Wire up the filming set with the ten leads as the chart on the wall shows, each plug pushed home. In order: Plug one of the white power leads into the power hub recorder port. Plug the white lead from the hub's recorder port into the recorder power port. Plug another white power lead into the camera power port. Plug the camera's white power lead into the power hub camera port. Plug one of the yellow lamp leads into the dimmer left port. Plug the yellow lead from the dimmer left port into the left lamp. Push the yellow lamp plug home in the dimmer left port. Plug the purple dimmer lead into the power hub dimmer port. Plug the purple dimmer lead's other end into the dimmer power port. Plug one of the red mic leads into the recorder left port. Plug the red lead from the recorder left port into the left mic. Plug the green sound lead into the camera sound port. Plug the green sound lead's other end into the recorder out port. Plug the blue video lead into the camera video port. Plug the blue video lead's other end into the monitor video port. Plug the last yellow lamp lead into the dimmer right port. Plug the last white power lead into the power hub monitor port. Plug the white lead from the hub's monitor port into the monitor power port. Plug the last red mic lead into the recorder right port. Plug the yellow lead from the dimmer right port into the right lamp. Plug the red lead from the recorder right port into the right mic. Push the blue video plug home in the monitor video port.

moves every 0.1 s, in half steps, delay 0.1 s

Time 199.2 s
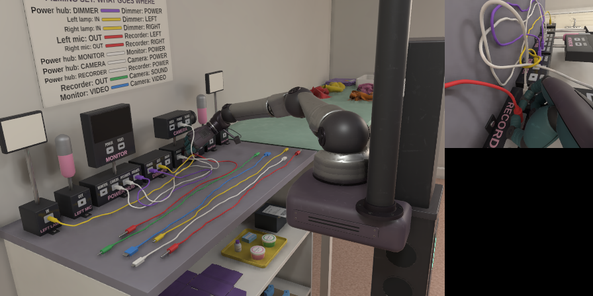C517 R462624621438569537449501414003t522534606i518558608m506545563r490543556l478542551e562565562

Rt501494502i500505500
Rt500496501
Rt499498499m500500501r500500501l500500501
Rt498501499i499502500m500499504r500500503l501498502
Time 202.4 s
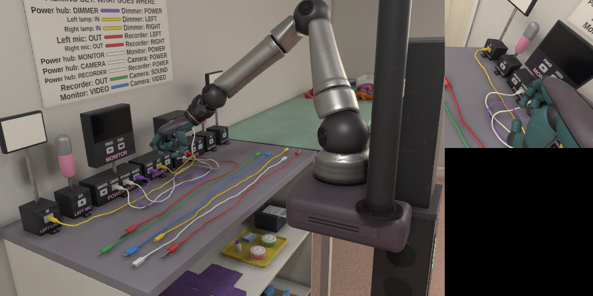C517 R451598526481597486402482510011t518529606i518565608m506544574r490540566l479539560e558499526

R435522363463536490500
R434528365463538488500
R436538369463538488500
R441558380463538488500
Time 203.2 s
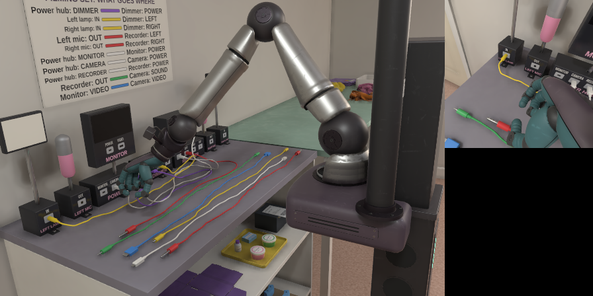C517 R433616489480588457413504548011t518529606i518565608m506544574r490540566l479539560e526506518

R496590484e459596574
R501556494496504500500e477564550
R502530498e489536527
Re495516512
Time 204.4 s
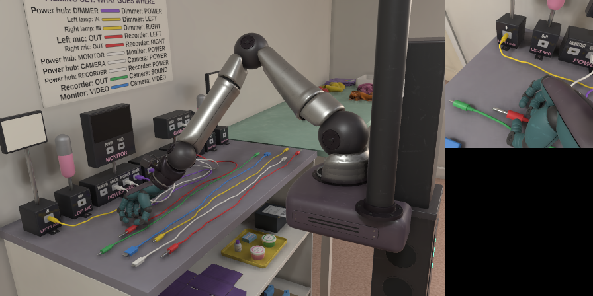C517 R432631487479586454415507553011t518529606i518565608m506544574r490540566l479539560e521522530

R502524500
R502518500i501495500
Rt500502500i501495500
Ri501495500
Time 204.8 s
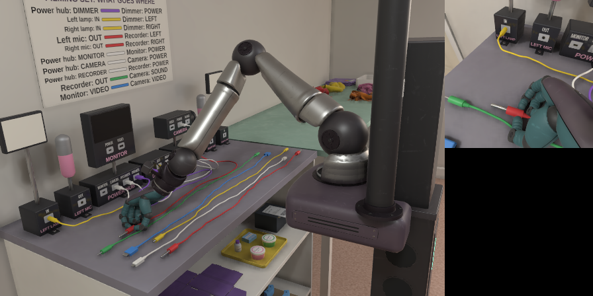C517 R432634487478586455415507553003t518533606i519559608m506544574r490540566l479539560e520525532

Rt500499499i500499499
Rt501505497i501495497m500500497r500500498l500500498
Rt501511494i501491494r500500497
Rt501513494i502488494m500500497l501500497
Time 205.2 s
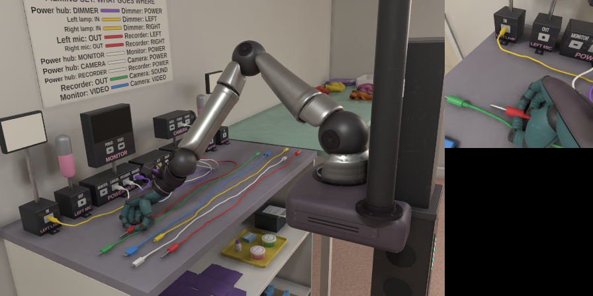C517 R432634487478586455415507553002t518534605i519557606m507544572r490540564l479539558e520526532

R504498500t501513494i502488494m500500497r500500497
R502482500m500500497r500500497l501501497
R502464500500502500500m500500497
R500442500498514500500t501511494i502489494m500500497r500500497l500500498
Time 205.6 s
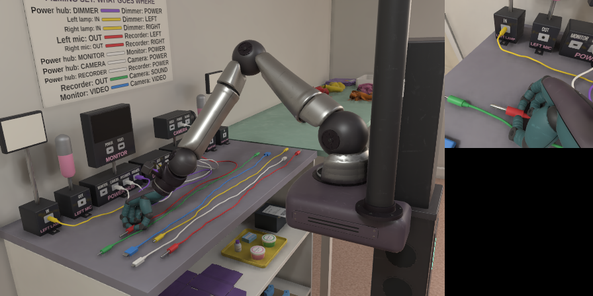C517 R432633488478586455416507553001t518534606i519557607m507544569r490540561l479540555e520524531

R500430502498528500500t500506497i501493497m500500497l500500498
R498432502496540500500t500505498i501494498m500500497r500501497l500500498
R496440504496546500500i501494497m500500497l500501498
R494450503496550500500r500501498l500501498
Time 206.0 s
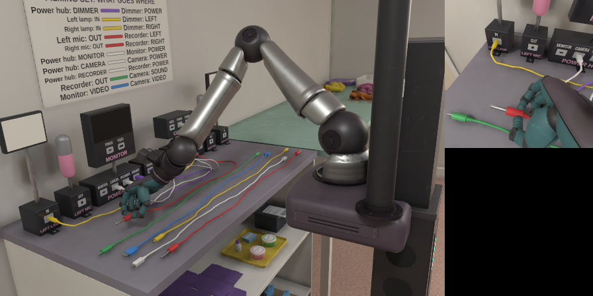C517 R432623488471586457426508567002t517534606i518557608m507544565r490541558l479540553e522514522

R491454507498550502500m500501498r500501499
R487458509498550502500
R485458511498550502500
R481462512496552500500t501505497r499501499l500501499
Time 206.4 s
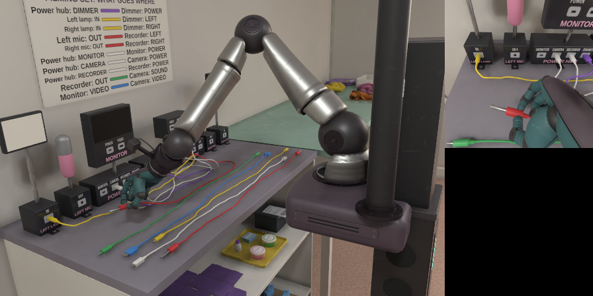C517 R429616489460585465446509584002t517534606i518557608m507545563r490542557l478541551e521508515

R479466512496552500500
R474472516496552500500
R472478517496550500500
R468486519496550500500
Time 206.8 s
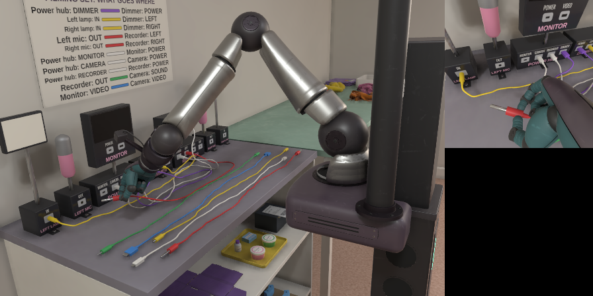C517 R425611492452584476471511595002t518534606i518557608m507545563r490543556l478542551e518508510

R468494519496550502500
R466504519496552502500
R468510519498552502500
R468518519498552500500
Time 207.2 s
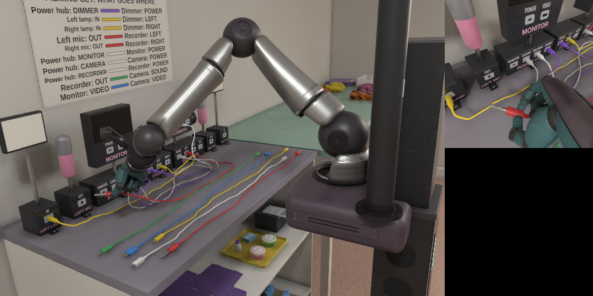C517 R419611496446583488498513599002t518534606i518557608m507545563r490543556l478542551e511512506

R470520519498550500500
R472524517496550500500
R474526516496550502500
R474528516496552502500
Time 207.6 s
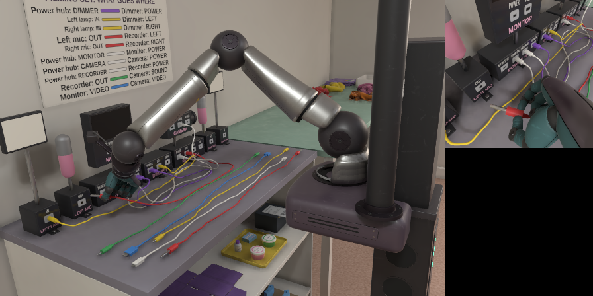C517 R414615499445583501525515596002t518534606i518557608m507545563r490543556l478542551e503520503

R472530517496550502500
R464538523498546502500
R455544528498538500500
R451542531500526500500
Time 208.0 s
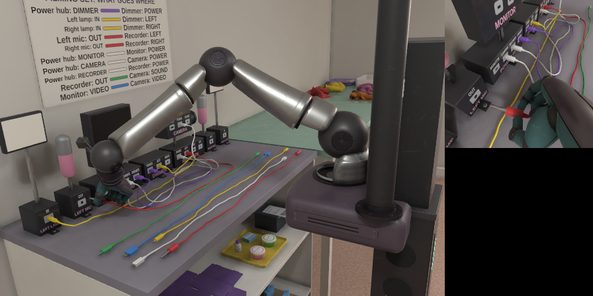C517 R408621503446583514548517586002t518534606i518557608m507545563r490543556l478542551e495531499

R455534532
R470520521500506502500r500501500
hold
Rt501505498
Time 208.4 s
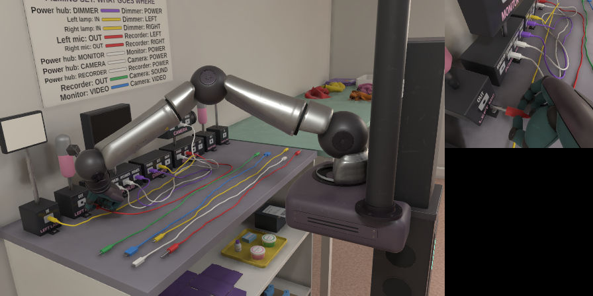C517 R403625507447583517554517583002t518534606i518557608m507545563r490543556l478542551e491539498

hold
R502498502
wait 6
R500496504498504500500
R495498508498508498500
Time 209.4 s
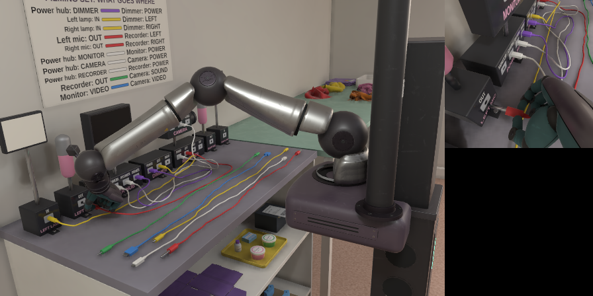C517 R402626507447583517553517583002t518534606i518557608m507545563r490543556l478542551e491539498

R493498509
R491498507
R493498507500502500500
R493498507
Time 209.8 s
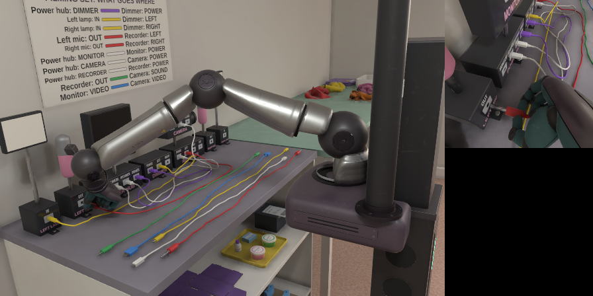C517 R401625508448584518556517581002t518534606i518557608m507545563r490543556l478542551e490541497

R493498507
R491496507
hold
R498496504
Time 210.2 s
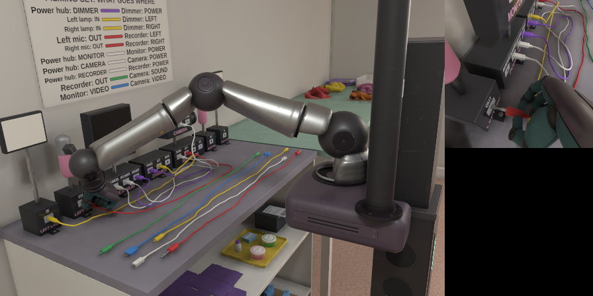C517 R399625509448584518557517581002t518534606i518557608m507545563r490543556l478542551e490543497

hold
hold
hold
hold
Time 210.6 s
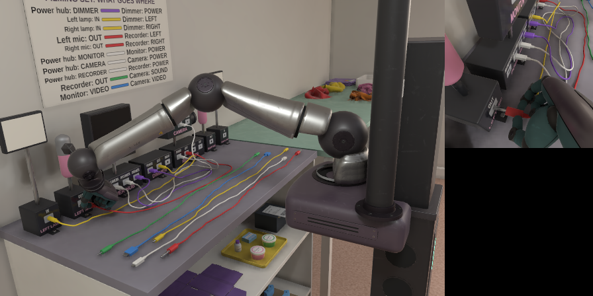C517 R399625510448584518557517581002t518534606i518557608m507545563r490543556l478542551e490543497

Rt501506497i502493496l500500501
R500498502t501510495i502489494
R493498505t501511494i502488493
R487498511t501513494i502487493l501500500
R485498513
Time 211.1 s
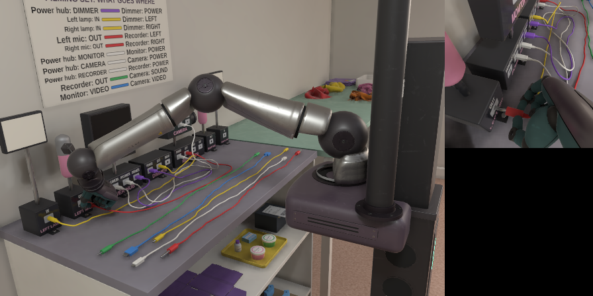C517 R398625510449584518557517581002t518534606i521557608m507545563r490543556l478542551e489544497

R483496514t501514493i501486491
R481496512t503516491i499483488
R481496514t505519490i501481486
R485498515t506521488i504479484
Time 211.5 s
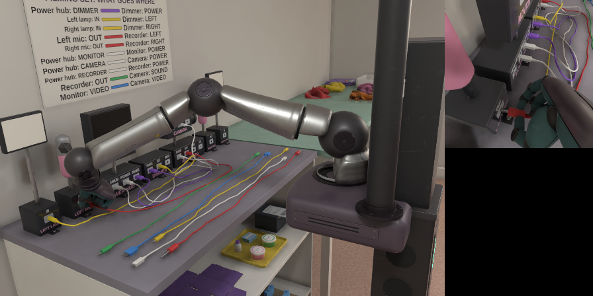C517 R396625512449584518557517580001t515535605i519557608m507545563r490543556l478542551e488546496

R487494515t507523486i505477482
R484496517t507525484i506476480
R482494518t508525484
R480496520
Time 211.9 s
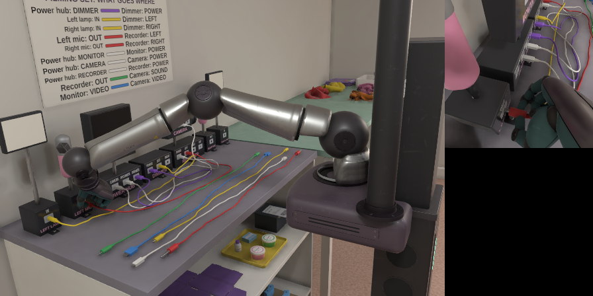C517 R394625513449584518557517581001t514535605i518557608m507545563r490543556l478542551e488548495

R482496518
hold
hold
Rt507525484i506476481
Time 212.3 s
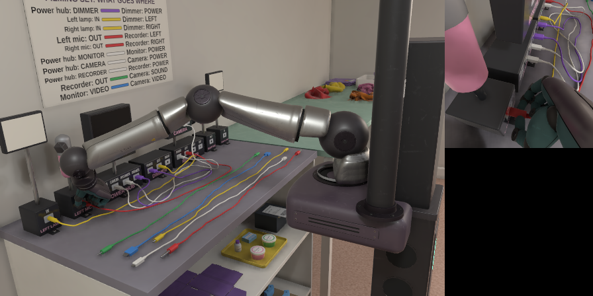C517 R393625513449584518557517580001t514535605i518558608m507545563r490543556l478542551e487550495

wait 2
R497496506
R504496502t505519489i504480487
R506496501t502507497i502492496
Rt500499500i500501500
R504496502t500497500i499503500
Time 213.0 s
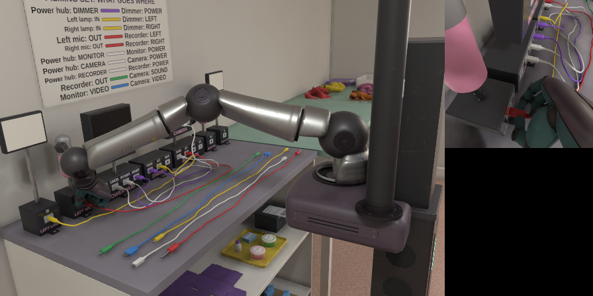C517 R393625513448584519557517580002t514535606i519558608m507545563r490543556l478542551e487549495

Rt500495500i499505500
Rt502494500i499507499m500499505r500498503l501498502
Rt503494501i499504499m500498507r500499503l500499503
Rt503499501m500499509r500498506l501498505
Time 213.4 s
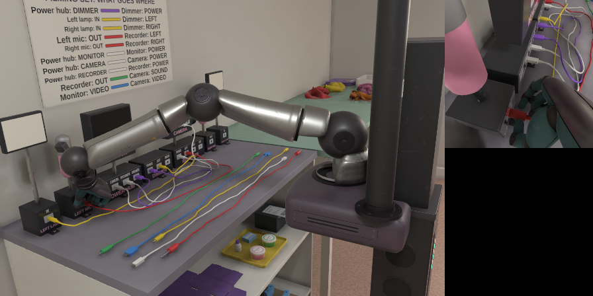C517 R393625514448584519557517581011t515528606i518565608m507543567r490542558l478541553e487549496

Rr500499503l500499504
R504494498t501502500m500501504r500500502
R506490497r500500502l500500502
R517476488
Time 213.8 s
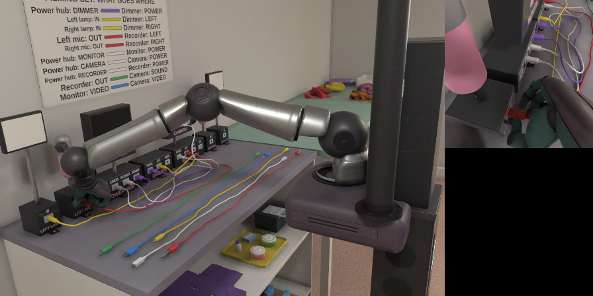C517 R393625513448584518557517581010t517529606i518565608m507544573r490541562l478540557e488548495

R529464475r500500502l501500502
R546444456500494500500r500500502
R558436441502486500500r500499503l501500502
R558440441504472500500t500501500i500499500r500500502
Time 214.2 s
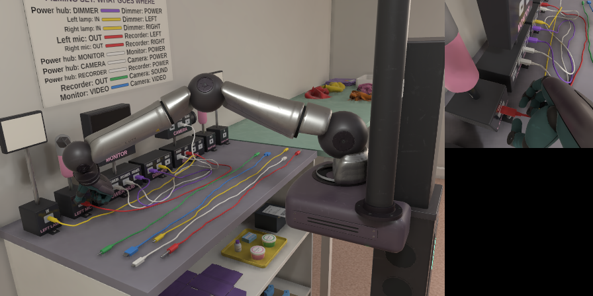C517 R398618508448584517555517582010t517529606i518565608m507544574r490541565l479539559e491539497

R551452447504462500500r500499501
R541466454504452500500
R536472457506448499500
R534476457506446499500
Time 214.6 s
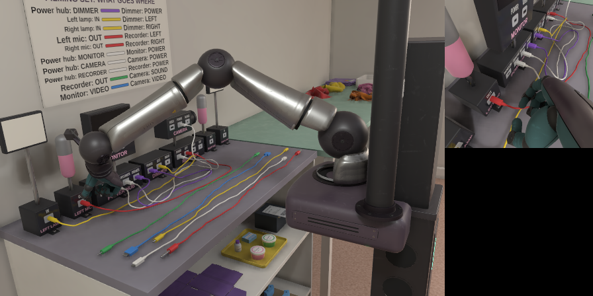C517 R405612499445583507535515593009t517530606i518564608m507544574r490540566l479539560e498526499

R532480457506446499500
R530482455506446501500
R530486455506446501500
R531488453506446501500
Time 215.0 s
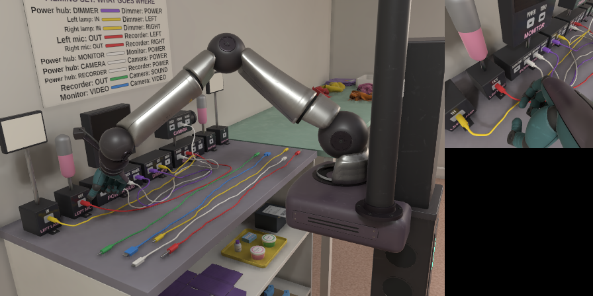C517 R409609492445583494507511599009t517530606i518564608m507544574r490540566l479539560e505518502

R530492455506446501500
R529494453506446501500
R527498452506446501500
R525500452506446501500
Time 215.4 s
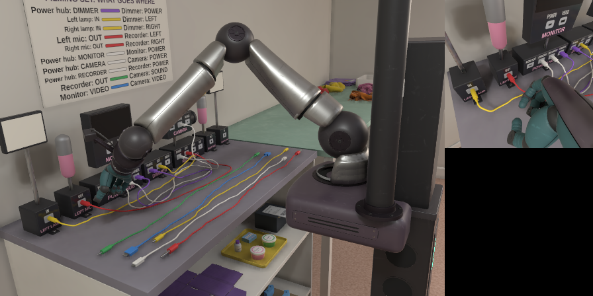C517 R413608484448584482478508597009t517530606i518564608m507544574r490540566l479539560e510512503

R525504450506446501500
R525506452506446501500
R525510452506446501500
R524516454506446501500
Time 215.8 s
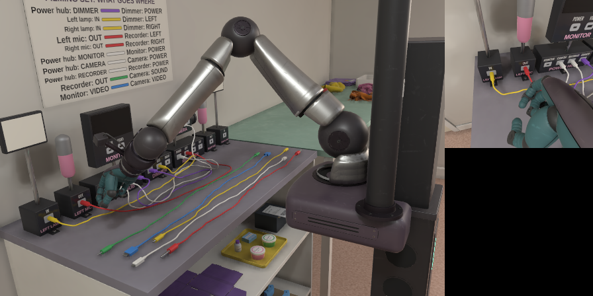C517 R417609476455584470451504587009t517530606i518564608m507544574r490540566l479539560e513510505

R522522456506446501500e506506523
R520528460506446501500e500514526
R520536464506448501500e493524531
R517552467506452501500e483538535
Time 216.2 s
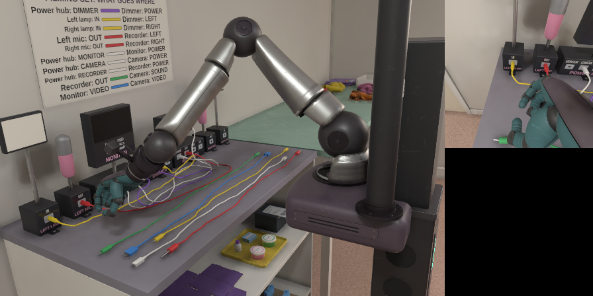C517 R420613469465586462428502570009t517530606i518564608m507544574r490540566l479539560e514511508

R515570469504456500500e472556540
R512578477502470500500e466566539
R507574487e467566533
R505550494e476548522
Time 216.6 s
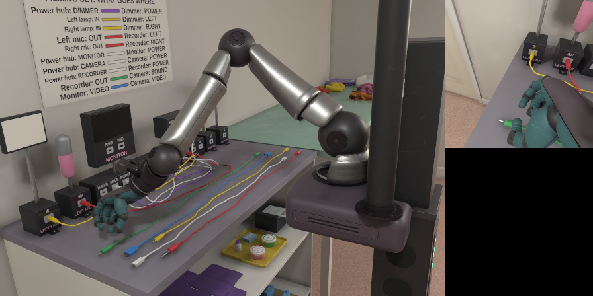C517 R422625464473587458416500555009t517530606i518564608m507544574r490540566l479539560e509520514

R504528498e487528513
Re493512505
hold
hold
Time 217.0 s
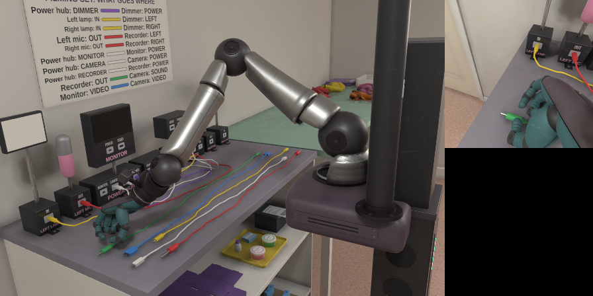C517 R422628464473586457416500554009t517530606i518564608m507544574r490540566l479539560e508523515

hold
R502510500502502500500
R500524500
R500532500502502500500
R502530500t500504500i501495500
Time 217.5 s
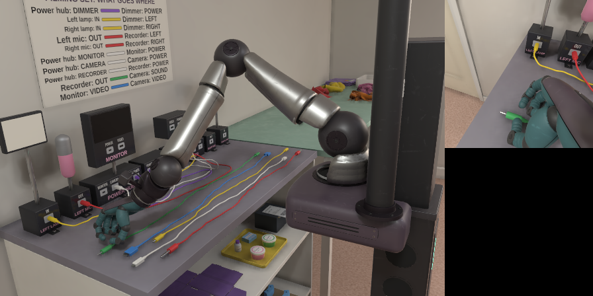C517 R422630464473587458416500555009t517530606i518564608m507544574r490540566l479539560e506525516

R502522500
R502516500i500495500
Rt500502500i500495500
Rt500502500i500495500
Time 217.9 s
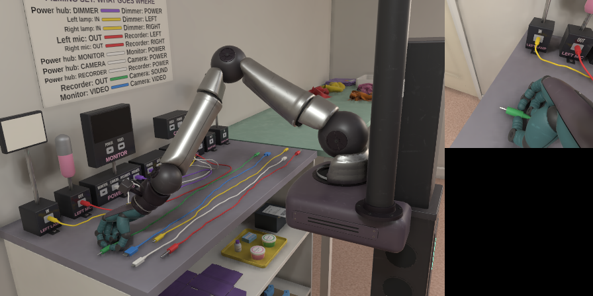C517 R422634464473587459417500555003t518534606i518559608m507544574r490540566l479539560e505528516

Rt500499499i500499499
Rt500504497i501495497m500500498r500501498l500500498
Rt501509494i502491494m500500497r500500497
Rt501510495m500500497r500500497l501500497
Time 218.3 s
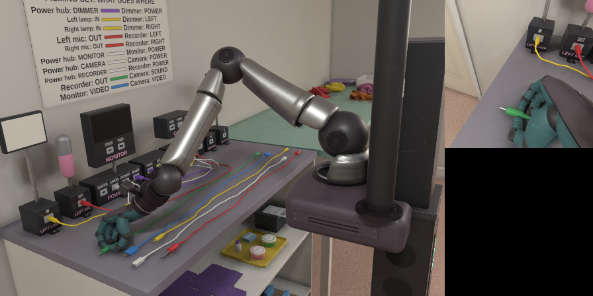C517 R422635464472587459417500555001t518534605i519556607m507544573r490540565l479540559e504528516

R504496500t501511495i502490495m500500497r500500497
R504480500i502489495m500500497r500500497l501500498
R504456500500502500500t501511495m500500497r500500497l500500498e519466494
R504418502498508502500t500507497i501492496m500500497r500500497l500500498e534436481
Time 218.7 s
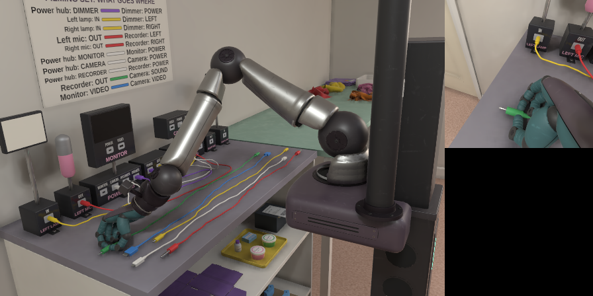C517 R422634464473587459417500555000t518535605i519556607m507544569r490540561l479540556e505527516

R507386509496516502500t500504498i501496497m500500497l500500498e551412473
R516368524494526503500m500500497r500501497l500501498
R526366545492532503500m500500497l500501498
R539382572492536503500t501506497i501494497m500501498l500501498
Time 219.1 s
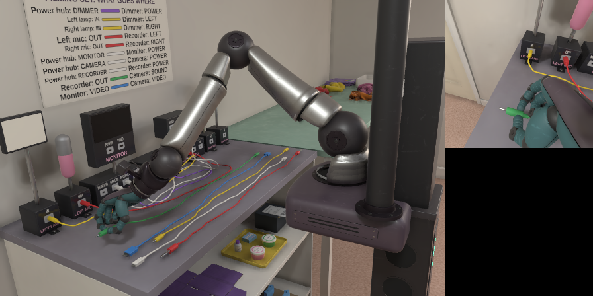C517 R423617466468586460422500562000t518535606i519556607m507544565r490540558l479540553e515512512

R551402597490538503500t501507497i501493497m500501498r500501499l500501498
R561430616490538503500t501508496i501492496
R566452629490538503500t501510496i501491495r499501499l500501499
R569468635490538501500t501508496r499501499e589458513
